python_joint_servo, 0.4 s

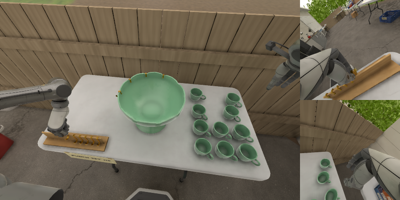R joints 66 86 -59 108 -119 88 -90, 583 -433 348, 2 1 -100, 63 -78 0, 34, tips 14 25 134, 25 76 136, 6 76 136, -11 77 131. L joints 34 77 -57 115 97 -98 -137, 385 458 114, 0 1 -100, 100 0 0, 0, tips 17 -38 134, 17 -62 136, 7 -47 74, -11 -43 65. Torso joints 775. Base. Head 7 50. Camera 131 9 728, 63 8 -77, 12 -99 0
right.servo_j([1.146, 1.496, -1.024, 1.887, -2.078, 1.542, -1.575])
right.gripper.move(0.034)
right.move_thumb(0.014, 0.025, 0.134)
right.move_index(0.025, 0.076, 0.136)
right.move_middle(0.006, 0.076, 0.136)
right.move_ring(-0.011, 0.077, 0.131)
left.servo_j([0.590, 1.351, -0.997, 1.999, 1.694, -1.715, -2.384])
left.gripper.move(0.000)
left.move_thumb(0.017, -0.038, 0.134)
left.move_index(0.017, -0.062, 0.136)
left.move_middle(0.007, -0.047, 0.074)
left.move_ring(-0.011, -0.043, 0.065)
torso.move(0.775)
base.move(0.000, 0.000, 0.000)
head.move(0.119, 0.878)

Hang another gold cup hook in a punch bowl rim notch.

right.move_thumb(0.015, 0.025, 0.134)
right.move_index(0.025, 0.076, 0.135)
left.servo_j([0.703, 1.393, -0.931, 2.072, 1.874, -1.739, -2.176])
left.move_thumb(0.018, -0.050, 0.130)
left.move_index(0.019, -0.050, 0.131)
left.move_middle(0.007, -0.048, 0.069)
left.move_ring(-0.011, -0.045, 0.061)
